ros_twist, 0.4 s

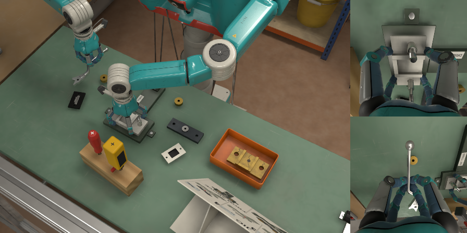R 419 -199 117, 1 0 -100, 82 57 1, 6, tips 0 -10 122, 10 0 122, 0 10 122, -9 0 122. L 518 -1 30, 0 1 -100, -74 -67 -1, 82, tips 0 47 123, 48 0 123, 0 -48 123, -47 0 123. Base. Camera 1050 482 1130, -47 -27 -84, -48 88 -2

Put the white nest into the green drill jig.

right_twist: {linear: {x: 0.000, y: 0.000, z: 0.000}, angular: {x: 0.00, y: 0.00, z: 0.00}}
right_gripper: {position: 0.000}
right_thumb: {thumb_x: 0.000, thumb_y: 0.000, thumb_z: 0.000}
right_index: {index_x: 0.000, index_y: 0.000, index_z: 0.000}
right_middle: {middle_x: 0.000, middle_y: 0.000, middle_z: 0.000}
right_ring: {ring_x: 0.000, ring_y: 0.000, ring_z: 0.000}
left_twist: {linear: {x: 0.000, y: 0.000, z: 0.001}, angular: {x: -0.01, y: 0.02, z: 0.00}}
left_gripper: {position: 0.099}
left_thumb: {thumb_x: 0.000, thumb_y: 0.027, thumb_z: 0.000}
left_index: {index_x: 0.025, index_y: 0.000, index_z: 0.000}
left_middle: {middle_x: 0.000, middle_y: -0.025, middle_z: 0.000}
left_ring: {ring_x: -0.027, ring_y: 0.000, ring_z: 0.000}
cmd_vel: {linear: {x: 0.000, y: 0.000}, angular: {z: 0.000}}
